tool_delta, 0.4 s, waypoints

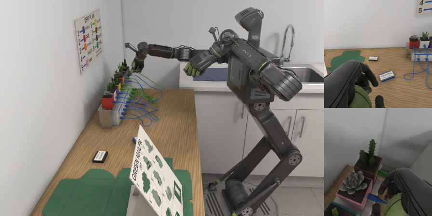R -208 623 1905, -44 89 -16, 5 20 98, 10, tips 17 30 106, 18 65 108, 6 44 74, -10 40 66, -22 39 59. L 138 429 1295, -17 90 39, 92 0 40, 9, tips 17 -30 106, 18 -64 107, 7 -44 74, -10 -40 66, -22 -39 59. Base. Camera 764, 0 41 91, 100 1 0

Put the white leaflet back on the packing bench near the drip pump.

R389497439504495450501t499500500i500500500m500500500r500500499l500500499 L500501500500500500501t500500500i500500500m500500500r500500500l500500499 B500500500
